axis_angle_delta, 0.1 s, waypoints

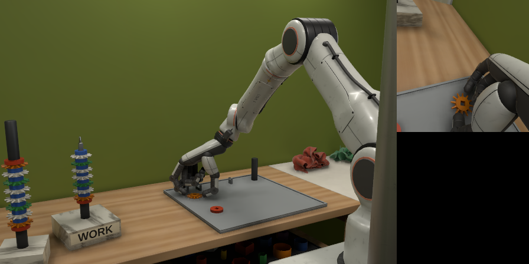R 708 85 11, -15 14 -98, 68 74 0, 30, tips 22 30 157, 23 103 159, 9 61 105, -14 57 94, -30 55 84. Base. Camera -384 588 448, 89 -42 -19, -43 -90 -1

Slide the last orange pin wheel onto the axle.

position: 0.0 0.0 -0.6; gripper: 2.4; thumb: 0.1 0.5 -0.3; index: 0.1 -0.5 -0.2; middle: 0.0 0.0 0.0; ring: 0.0 0.0 0.0; little: 0.0 0.1 -0.1
base: 0.0 0.0 0.0
